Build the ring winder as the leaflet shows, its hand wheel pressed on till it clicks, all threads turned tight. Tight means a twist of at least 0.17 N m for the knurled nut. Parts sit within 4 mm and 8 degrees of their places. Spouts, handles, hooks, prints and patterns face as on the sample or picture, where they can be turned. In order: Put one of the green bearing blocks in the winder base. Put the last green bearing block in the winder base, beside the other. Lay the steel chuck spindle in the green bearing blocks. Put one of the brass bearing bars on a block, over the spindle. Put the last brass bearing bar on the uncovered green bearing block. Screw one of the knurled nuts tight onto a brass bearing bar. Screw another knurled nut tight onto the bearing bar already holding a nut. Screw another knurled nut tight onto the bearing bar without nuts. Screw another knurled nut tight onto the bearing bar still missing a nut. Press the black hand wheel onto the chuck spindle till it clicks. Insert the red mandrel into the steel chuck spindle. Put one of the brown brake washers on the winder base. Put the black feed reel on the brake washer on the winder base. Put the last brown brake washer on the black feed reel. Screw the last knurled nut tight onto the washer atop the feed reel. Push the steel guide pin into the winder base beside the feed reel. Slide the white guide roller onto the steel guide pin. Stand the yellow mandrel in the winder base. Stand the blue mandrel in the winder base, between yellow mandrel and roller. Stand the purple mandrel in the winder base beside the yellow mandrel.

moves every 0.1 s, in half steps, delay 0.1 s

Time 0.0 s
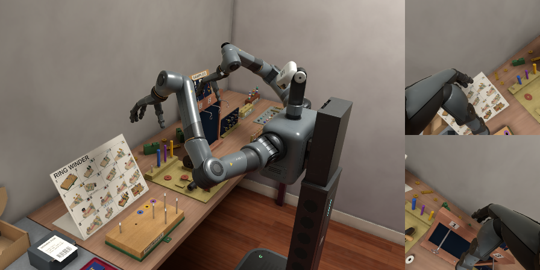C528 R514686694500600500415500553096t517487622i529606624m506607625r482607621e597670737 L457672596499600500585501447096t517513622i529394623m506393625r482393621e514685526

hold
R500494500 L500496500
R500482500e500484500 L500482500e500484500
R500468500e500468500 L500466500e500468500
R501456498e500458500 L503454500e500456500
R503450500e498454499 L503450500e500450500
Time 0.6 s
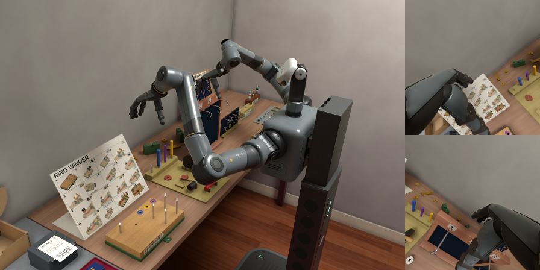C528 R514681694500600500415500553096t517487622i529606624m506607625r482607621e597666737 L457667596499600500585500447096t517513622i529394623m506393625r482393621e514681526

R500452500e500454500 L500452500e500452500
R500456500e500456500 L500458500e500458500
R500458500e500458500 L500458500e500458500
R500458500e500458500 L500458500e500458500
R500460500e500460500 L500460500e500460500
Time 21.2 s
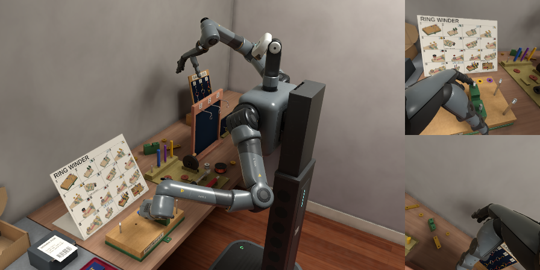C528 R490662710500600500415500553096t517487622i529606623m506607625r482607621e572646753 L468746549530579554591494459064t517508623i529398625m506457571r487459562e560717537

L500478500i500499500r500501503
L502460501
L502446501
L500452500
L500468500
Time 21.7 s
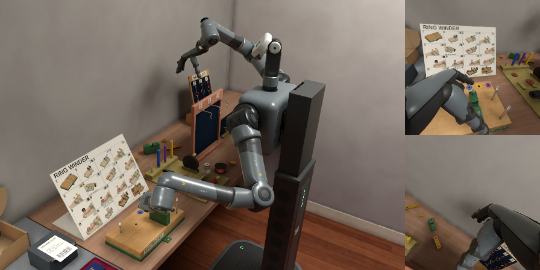C528 R490662710500600500415500553096t517487622i529606623m506607625r482607621e572646753 L468735549530579554591494459065t517509623i529399625m506456574r487460566e560714534

L500484500
hold
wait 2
Lm500500501
Lt500501500i500499500m500499510r500501504
Lt500502499i500497499m500491529r500499523
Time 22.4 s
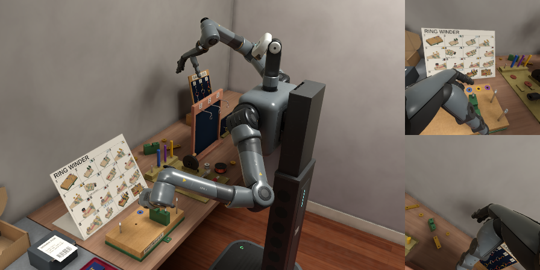C528 R490662710500600500415500553096t517487622i529606623m506607625r482607621e572646753 L468733549530579554591494459065t517509623i529398625m506456575r487460566e559714534

Lt500503499i500496499m500463545r499475549
Lt500503499m500441538r496448550
Lm500448520r495436530
Lm500470503r497460507
Li500499500m500489499r498479498
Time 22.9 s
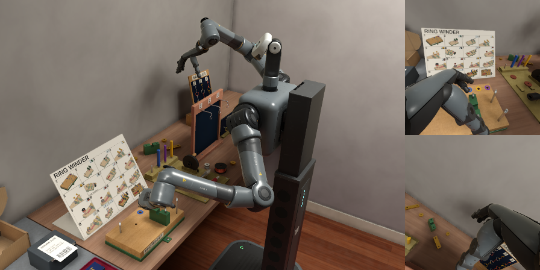C528 R490662710500600500415500553096t517487622i529606623m506607625r482607621e572646753 L468734549530579554591494459096t517512622i529395624m506404625r484415623e559714534

Lr499492498
hold
hold
hold
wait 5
L500486500499502502500
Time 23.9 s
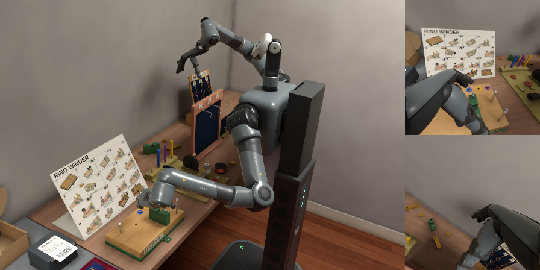C528 R490662710500600500415500553096t517487622i529606623m506607625r482607621e572646753 L468734549530579554591494459096t517513622i529395624m506393624r482393621e559714534

L499474504498504503500t500491502i500503501m500503500r500503500
L496468532496508505500t500485502i499509501m500509500r501508500
L490468563495510506500t500483501i499511500m500513500r501512500
L484478589494512508500t500488500i499511499m500512500r501511500
L483490603493512510500t500489499i499510499m500512500r501511500
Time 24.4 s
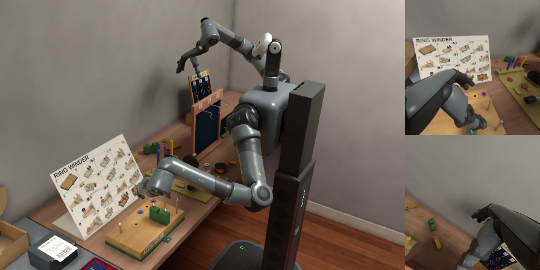C528 R490662710500600500415500553096t517487622i529606623m506607625r482607621e572646753 L466726561530582548588496452073t517496624i528407625m506406624r483405621e557713533

L483498611491512511500t500488500i499512500m500512500r501511500
L483500611493512510500t500491500i499514500m500512500r501511500
L483500608493512510500t500494500i499513500m500512500r501512500
L481500609493512510500t500497500i500505500m500507500r501511500
L483500611493512510500t500498500i500504500m500505500r500505500
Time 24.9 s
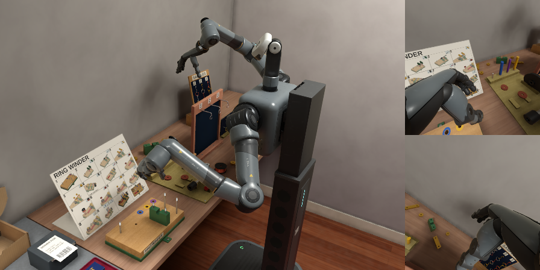C528 R490662710500600500415500553096t517487622i529606623m506607625r482607621e572646753 L462726588528588539582499443045t517484623i526425624m506422624r485421621e551715534

L484500609494512511500t500497500m500503500r500504500
L484500609494512511500t500497500
L483500611493512510500t500498500m500501500
L481500609493512510500t500492499i500505500m500503500
L481502609494512511500t500499500i500501500m500501500
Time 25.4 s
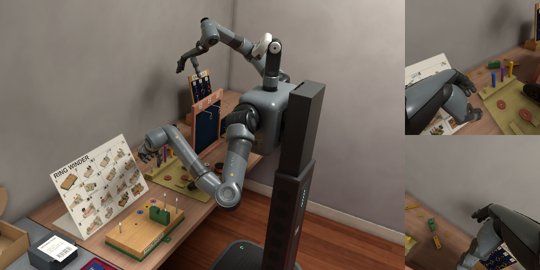C528 R490662710500600500415500553096t517487622i529606623m506607625r482607621e572646753 L457727618524593529574502433038t517481623i526427624m506426624r485426621e533715535

L481502609494512511500t500492499i500504500m500503500
L481500609493512510500t500503500i500497500m500499500
L481500609493510510500
L481502609493510510500t500504501
L483502611494512511500e422504581
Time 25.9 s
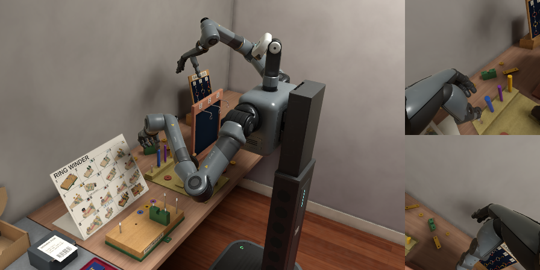C528 R490662710500600500415500553096t517487622i529606623m506607625r482607621e572646753 L453727648518596519566503425035t517479623i526427624m506427624r485426621e506713546

L483500611494512511500e430506590
L483500611493512510500
L483502611493512510500
L483504611494512511500
L483510608494512511500
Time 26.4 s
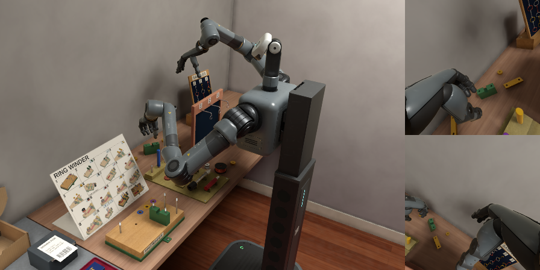C528 R490662710500600500415500553096t517487622i529606623m506607625r482607621e572646753 L448727678511599510556502417037t517480624i526427624m506427624r485426621e487713570

L484528599493514510500
L488550584491516511500
L492572552493514510500
L499580522495510509500
L500564503498506506500
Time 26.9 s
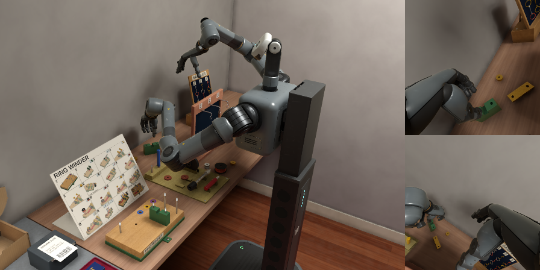C528 R490662710500600500415500553096t517487622i529606623m506607625r482607621e572646753 L445740699503600502545500411037t517480624i526427624m506427624r485426621e481711592

L501540498498504503500
L501520498
hold
L500500500
hold
